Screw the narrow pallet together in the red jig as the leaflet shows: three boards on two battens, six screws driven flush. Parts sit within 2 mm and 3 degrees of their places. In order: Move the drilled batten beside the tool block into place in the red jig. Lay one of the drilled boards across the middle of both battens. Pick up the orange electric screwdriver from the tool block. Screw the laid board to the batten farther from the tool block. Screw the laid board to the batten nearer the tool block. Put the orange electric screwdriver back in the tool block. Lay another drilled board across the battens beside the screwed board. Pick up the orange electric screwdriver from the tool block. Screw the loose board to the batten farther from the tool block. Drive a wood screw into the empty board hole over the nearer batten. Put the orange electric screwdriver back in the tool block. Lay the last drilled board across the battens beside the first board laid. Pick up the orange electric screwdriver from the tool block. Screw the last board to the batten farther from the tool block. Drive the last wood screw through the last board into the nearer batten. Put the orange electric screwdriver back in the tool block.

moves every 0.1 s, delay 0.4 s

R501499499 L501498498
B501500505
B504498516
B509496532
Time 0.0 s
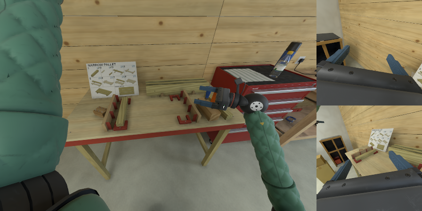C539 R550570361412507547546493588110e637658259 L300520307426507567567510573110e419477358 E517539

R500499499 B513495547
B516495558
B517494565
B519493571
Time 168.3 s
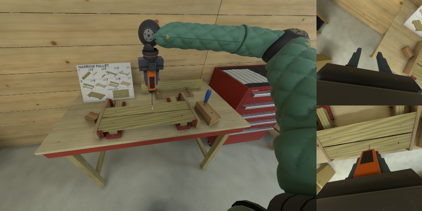C540 R496567375499600502598500521042e622521359 L322565315475584548588499547046e318554169 E491539

R550502498e536512473
R543504498
R534503499
R522503499500500499500
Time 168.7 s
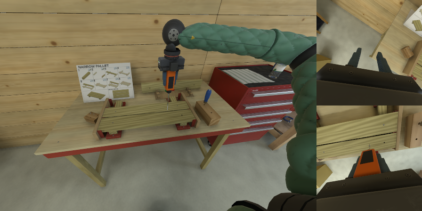C540 R519566374499600502598500521042e642525346 L321565315475584548588499547046e318554169 E491539

R515503499
R507501499
hold
hold
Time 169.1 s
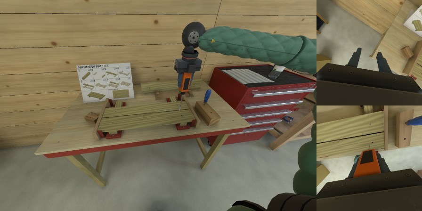C540 R537568374499600502598500521042e656530335 L321565316475584548588499547046e317554169 E491539

hold
R502498499
hold
hold
hold
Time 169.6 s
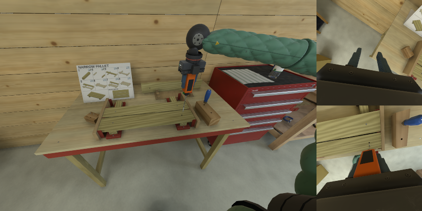C540 R541570374500600502598499521042e659531333 L321565316475584548588499548046e317554169 E491539

R501511501
R500522502
R501519501
R501509500
R501503499
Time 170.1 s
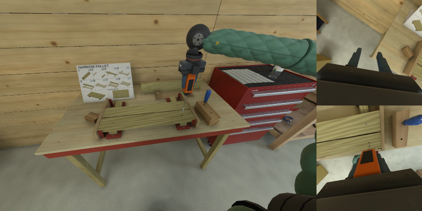C540 R541570374500600502598499521042e659531333 L321565316475584548588499548046e317554169 E491539

R501502499e498499502
hold
hold
hold
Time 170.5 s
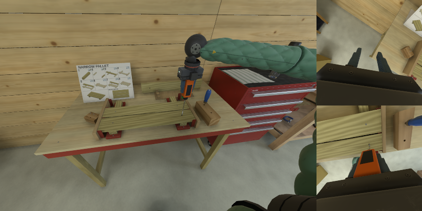C540 R541578375500600502598499521042e659535333 L321565316475584548588499547046e317554169 E491539

R501503499
R501507499
R502509499
R502509498
R501508498
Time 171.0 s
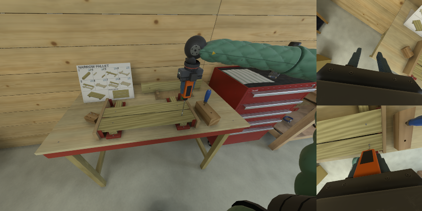C540 R541579375500600502598499521042e660535333 L321565316475584548588499548046e317554169 E491539

R501506499
R501505499
hold
R501506500
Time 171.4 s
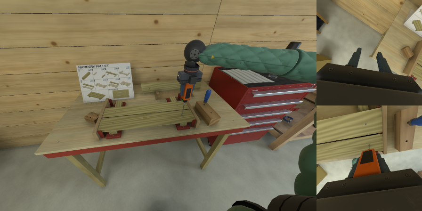C540 R541583375500600502598499521042e660537333 L321565316475584548588499547046e317554169 E491539

hold
hold
hold
R502506499500500500500
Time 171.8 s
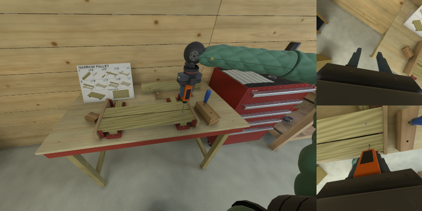C540 R541584375500600503598499522042e660537334 L321566316475584548588499548046e317554170 E491539

hold
hold
hold
R501505499
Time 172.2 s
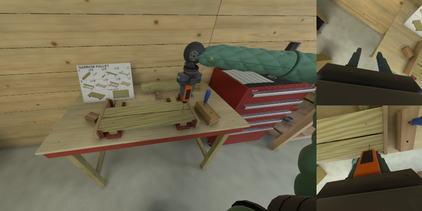C540 R541584375500600502598499522042e660537334 L321565316475584548588499548046e317554170 E491539

R501505499
hold
R502505499
R502505499
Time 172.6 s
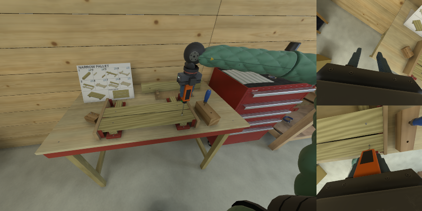C540 R541584375500600502597499522042e660537334 L321565316475584548588499548046e317554170 E491539

hold
R501505499
R501505499
hold
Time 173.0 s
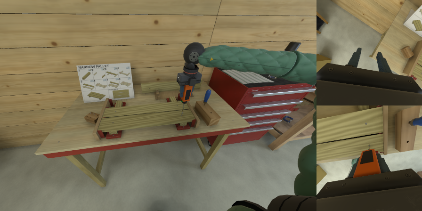C540 R541584375500600502597499522042e660537334 L321565316475584548588499548046e317554170 E491539

hold
R502505499
hold
R501505499
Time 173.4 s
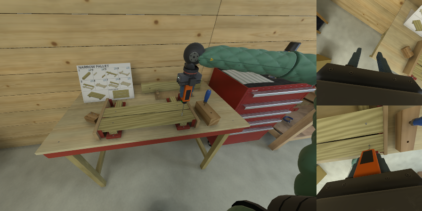C540 R541585375500600502597499522042e660538334 L321565316475584548588499548046e317554170 E491539

R501506499
hold
hold
hold
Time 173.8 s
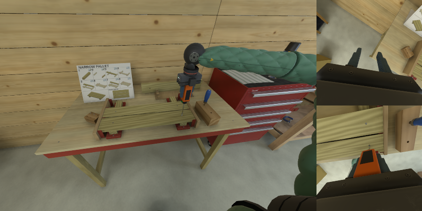C540 R541585375500600502597499522042e660538334 L321565316475584548588499548046e317554170 E491539

hold
R502506499
hold
hold
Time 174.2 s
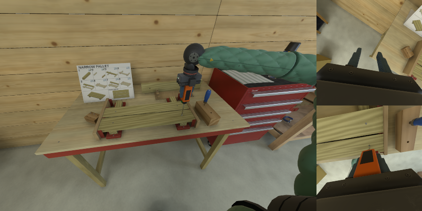C540 R541585375500600502597499522042e660538334 L321565316475584548588499548046e317554170 E491539

R501506499
hold
hold
hold
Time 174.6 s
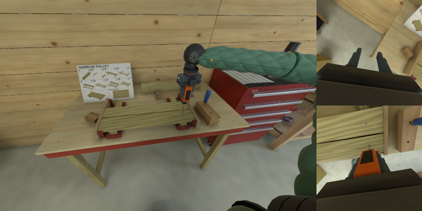C540 R541585375500600502597499523042e660538334 L321565316475584548588499547046e317554170 E491539

R502506499
hold
R501506499
R501506499
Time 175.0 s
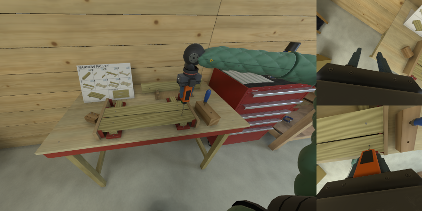C540 R541585375500600502597499523042e660538334 L321565316475584548588499548046e317554170 E491539

hold
hold
R502506499
hold
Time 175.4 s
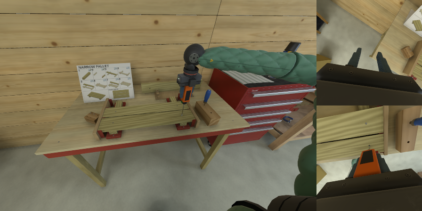C540 R541586375500600502597499523042e660538334 L321565316475584548588499547046e317554170 E491539

R501506499
R501506499
hold
hold
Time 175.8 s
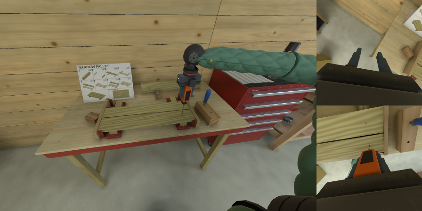C540 R541586375500600502597499523042e660538334 L321565316475584548588499548046e317554170 E491539

R502507499
R502509499
hold
hold
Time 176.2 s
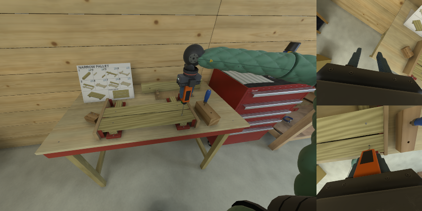C540 R541586375500600502597499523042e660538334 L321565316475584548588499548046e317554170 E491539

R501509500
hold
R501509499
hold
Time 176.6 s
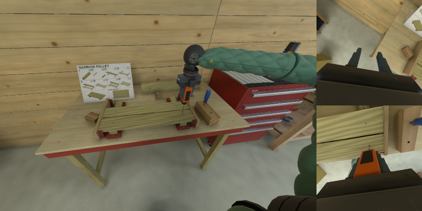C540 R541586375500600502597499523042e660539334 L321565316475584548588499548046e317554171 E491539

R502509499
hold
hold
R501509499
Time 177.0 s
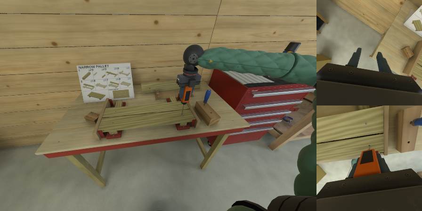C540 R541586376500600502597499523042e660539334 L321565316475584548588499548046e317554171 E491539

hold
hold
R502509499
hold
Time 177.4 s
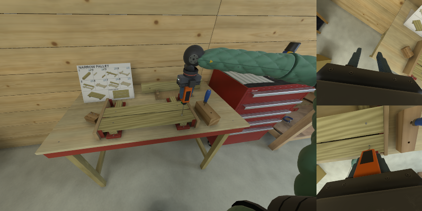C540 R541587376500600502597499523042e660539334 L321565316475584548588499548046e317554171 E491539

hold
R501509499
hold
hold
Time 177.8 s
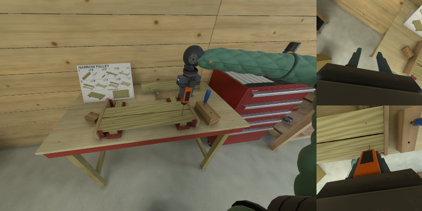C540 R541587376500600502597499523042e660539334 L321565316475584548588499548046e317554171 E491539

R502509499
hold
hold
R501509499
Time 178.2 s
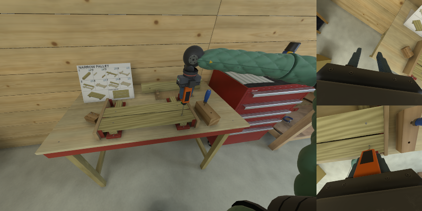C540 R541587376500600502597499523042e660539334 L321565316475584548588499548046e317554171 E491539

hold
R501509499
hold
R502509499
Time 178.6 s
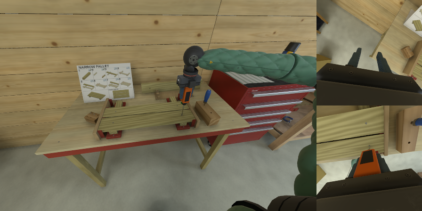C540 R541587376500600502597499523042e660539334 L321565316475584548588499548046e317554171 E491539

hold
R502509499
hold
R501510500
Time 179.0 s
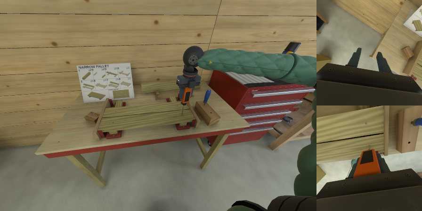C540 R541588375500600502597499523042e660539334 L321565316475584548588499548046e317554171 E491539

hold
hold
R502510499
hold
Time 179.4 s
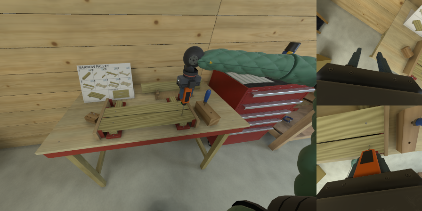C540 R541588375500600502597499523042e660539334 L321565316475584548588499547046e317554171 E491539

hold
hold
hold
R501510499
